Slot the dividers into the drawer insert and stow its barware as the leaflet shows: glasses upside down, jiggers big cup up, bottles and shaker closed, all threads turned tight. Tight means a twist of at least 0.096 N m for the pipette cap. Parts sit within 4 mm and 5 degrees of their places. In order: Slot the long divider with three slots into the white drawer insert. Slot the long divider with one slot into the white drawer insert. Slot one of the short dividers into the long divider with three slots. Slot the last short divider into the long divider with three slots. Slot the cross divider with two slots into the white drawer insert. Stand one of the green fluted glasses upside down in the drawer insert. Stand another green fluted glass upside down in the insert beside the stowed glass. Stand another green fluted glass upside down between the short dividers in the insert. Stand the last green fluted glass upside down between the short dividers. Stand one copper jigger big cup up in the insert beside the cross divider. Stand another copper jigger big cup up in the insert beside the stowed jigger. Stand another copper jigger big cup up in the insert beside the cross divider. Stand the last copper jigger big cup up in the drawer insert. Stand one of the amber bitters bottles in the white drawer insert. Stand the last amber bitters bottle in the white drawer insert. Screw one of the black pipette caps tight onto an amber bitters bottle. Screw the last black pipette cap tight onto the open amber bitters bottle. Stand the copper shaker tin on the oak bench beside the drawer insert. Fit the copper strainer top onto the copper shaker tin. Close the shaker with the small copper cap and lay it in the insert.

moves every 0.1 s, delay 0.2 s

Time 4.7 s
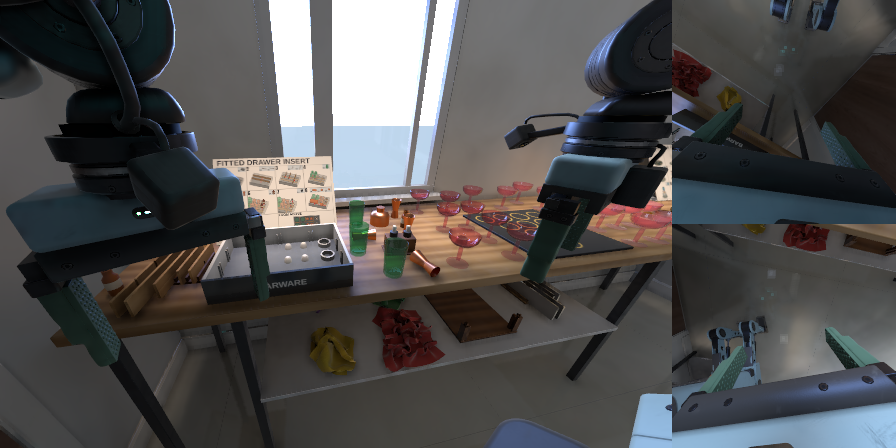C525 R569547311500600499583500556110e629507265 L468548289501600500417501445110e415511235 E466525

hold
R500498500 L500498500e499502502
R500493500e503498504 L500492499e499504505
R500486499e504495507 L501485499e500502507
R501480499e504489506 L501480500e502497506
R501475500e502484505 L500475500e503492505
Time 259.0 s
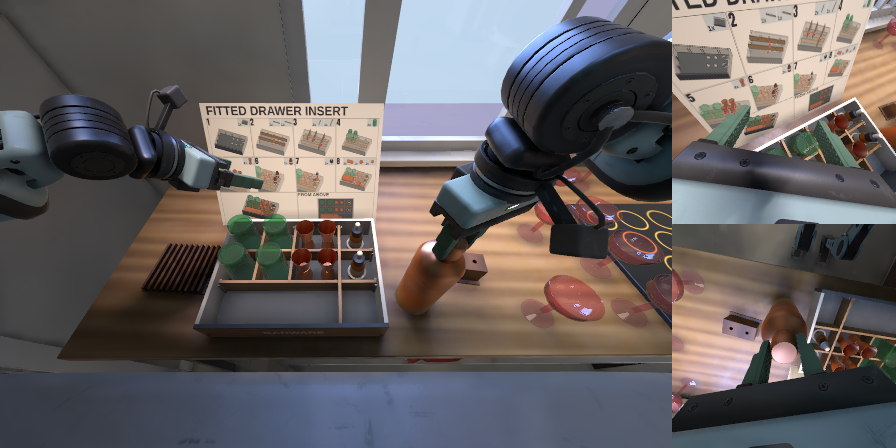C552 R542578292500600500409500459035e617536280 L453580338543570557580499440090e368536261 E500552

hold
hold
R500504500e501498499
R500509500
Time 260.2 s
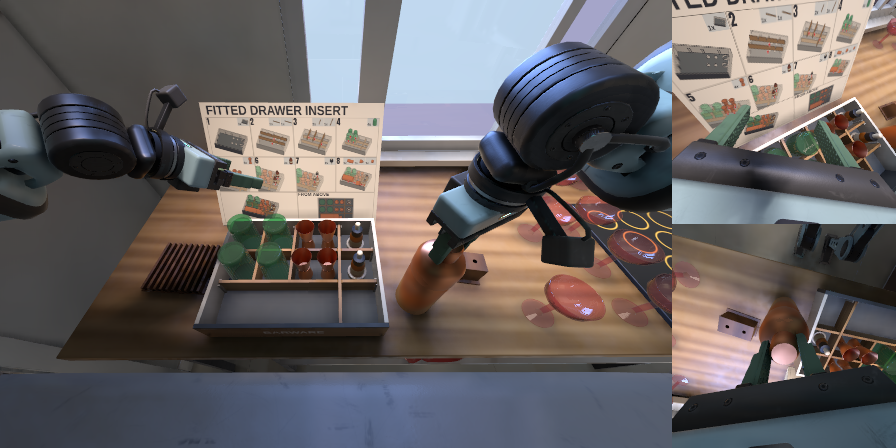C552 R542581293500600501411500455035e618537280 L453580338543570557580499440090e368536261 E500552

R500505500
R500500500
R500494500
R500489499
R500487500
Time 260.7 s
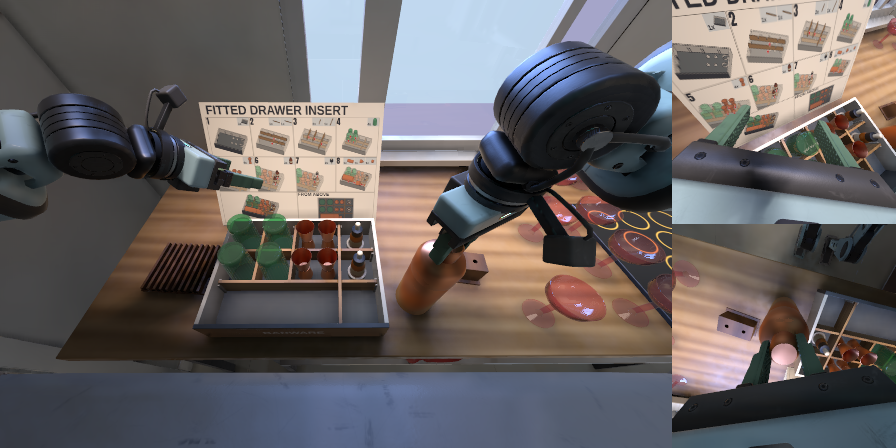C552 R542581292500600500411500455035e618537279 L453580338543570557580499440090e368536261 E500552

R500489500
R500492500
hold
R500498500
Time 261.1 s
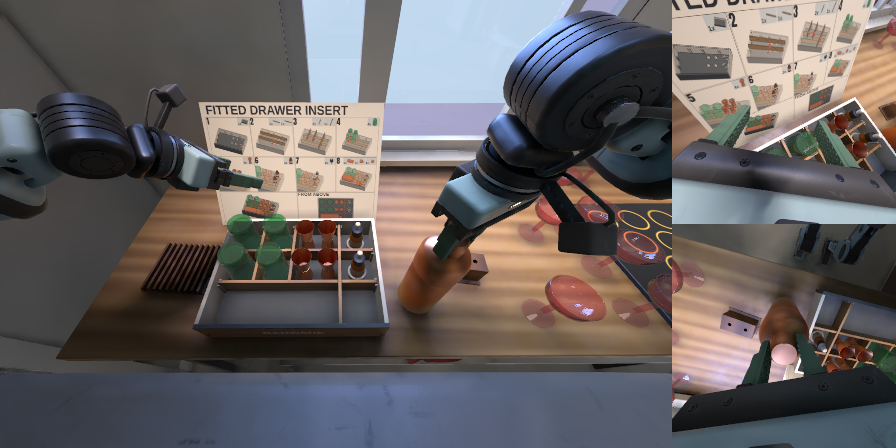C552 R542576292500600500411500454035e617535279 L453579338543570557580499440090e368536261 E500552

hold
hold
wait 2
R500484500
R500468500501499501500
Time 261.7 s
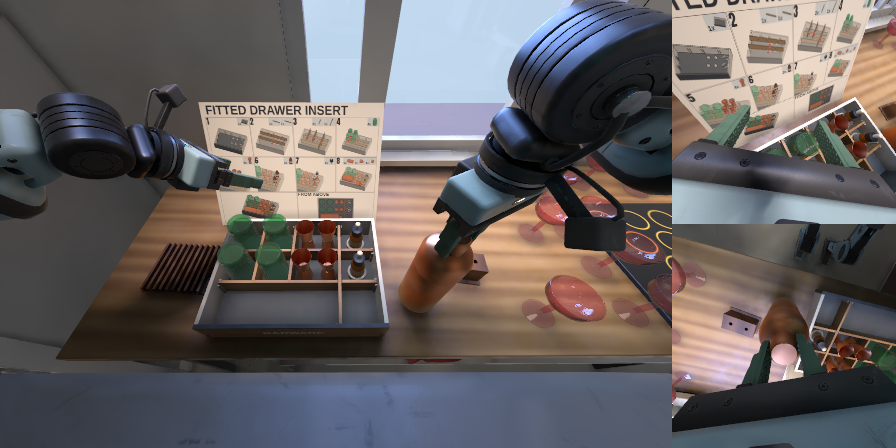C552 R542575292500600500411500454035e617534279 L453579338543570557580499440090e368536261 E500552

R498460500503494504500
R497459500504490507500e505485492
R497461501506488509500e507487490
R495465501507486511500e507493491
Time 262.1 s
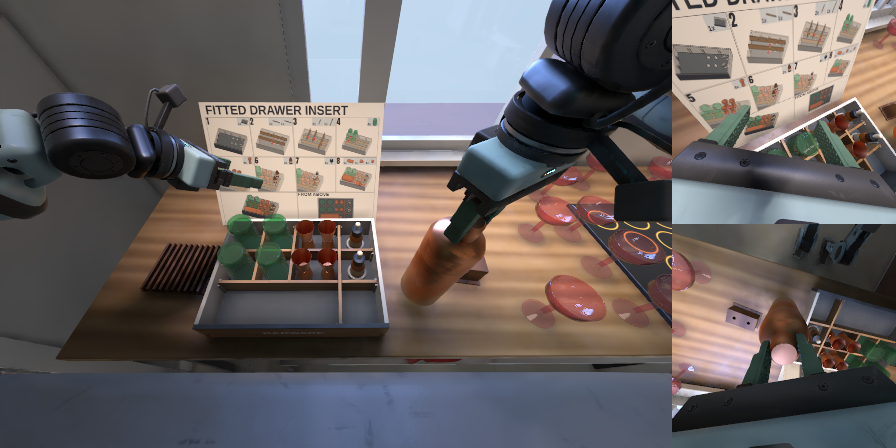C552 R542564292497600502413498451035e617530278 L453579338543570557580499440090e368536261 E500552

R489474500506486511500e503498496
R482484499506486511500e502502499
R476493498507486511500
R472500497507486511500
